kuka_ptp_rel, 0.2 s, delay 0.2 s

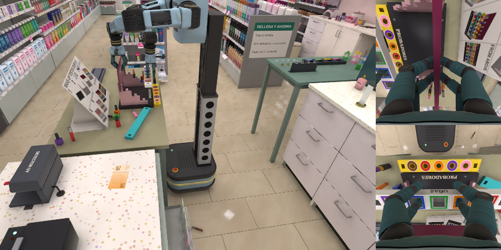R joints 79 6 -108 111 70 -79 20, 277 47 1057, 4 -2 -100, 1 100 -2, 54, tips 19 -35 131, 19 35 131, -19 41 132, -19 -39 131. L joints 91 22 -107 93 -90 74 71, 456 47 1107, 0 0 -100, 100 0 0, 1, tips 18 7 129, 19 -10 130, -19 -10 130, -19 7 130. Torso joints 928. Base. Camera 286 1383 1610, -15 -80 -58, -99 17 3

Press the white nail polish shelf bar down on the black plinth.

R: PTP_REL {A1 -0.02, A2 -0.10, A3 -0.07, A4 0.26, A5 -0.16, A6 -0.09, A7 0.39}
R: GRIP(54.3)
L: PTP_REL {A1 0.70, A2 0.48, A3 0.40, A4 1.06, A5 0.32, A6 0.59, A7 0.45}
L: GRIP(0.0)
